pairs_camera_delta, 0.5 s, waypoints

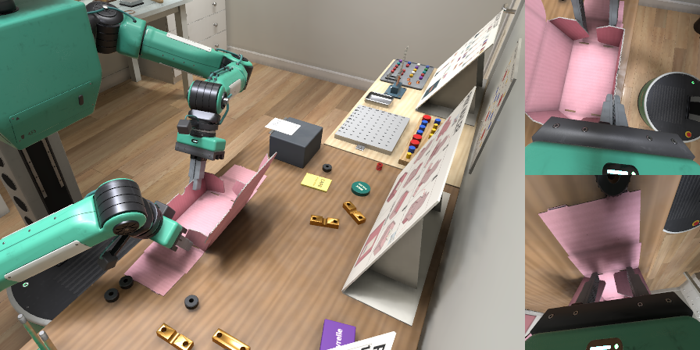R -185 136 790, 22 41 89, -87 -33 37, 52. L -163 23 898, -17 96 21, -87 -25 42, 2. Base. Camera 632, 2 -78 -63

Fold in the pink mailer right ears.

R: position x=-1 y=-3 z=-3 rotation rx=-3.1 ry=-1.2 rz=+1.0 grip=+18 | L: position x=+0 y=+0 z=+1 rotation rx=-0.2 ry=+0.0 rz=+0.4 grip=-2 | base forward=+0 left=+0 turn_left=+0.0
